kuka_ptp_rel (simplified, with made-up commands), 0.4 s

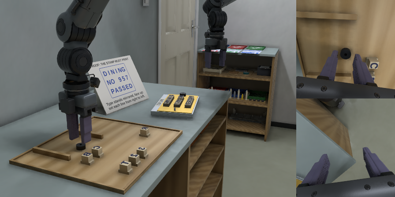R joints 31 70 -70 127 -69 -35 -8, 249 -309 113, 0 0 -100, -59 -81 0, 74. L joints 81 60 -135 75 -37 7 -167, 409 531 43, 0 0 -100, -99 15 0, 35. Torso joints 579. Base. Camera -101 1183 382, 41 -87 -28, -91 -42 -1

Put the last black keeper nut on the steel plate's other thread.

L: PTP_REL {A1 -2.48, A2 -0.61, A3 1.83, A4 -1.55, A5 0.33, A6 -0.09, A7 6.47}
